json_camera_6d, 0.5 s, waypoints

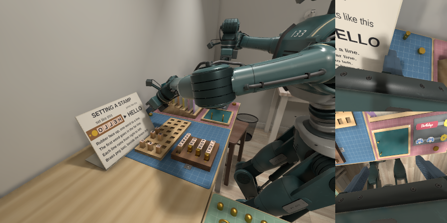R 275 -179 786, 1 91 40, 38 -38 84, 110. L -98 5 759, -62 52 59, 46 -36 81, 0. Base. Camera 387, -1 -91 -40
{"right": {"position": [0.275, -0.179, 0.786], "rotation": [-0.924, -0.150, 0.353, 0.383, -0.376, 0.844], "gripper": 0.110}, "left": {"position": [-0.098, 0.005, 0.759], "rotation": [-0.635, -0.772, 0.021, 0.463, -0.359, 0.810], "gripper": 0.000}, "base": [0.000, 0.000, 0.000]}

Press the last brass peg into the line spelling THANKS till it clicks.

{"right": {"position": [0.275, -0.179, 0.786], "rotation": [-0.924, -0.148, 0.354, 0.383, -0.376, 0.844], "gripper": 0.110}, "left": {"position": [-0.109, 0.013, 0.741], "rotation": [-0.636, -0.772, 0.020, 0.462, -0.359, 0.811], "gripper": 0.000}, "base": [-0.001, 0.000, 0.000]}
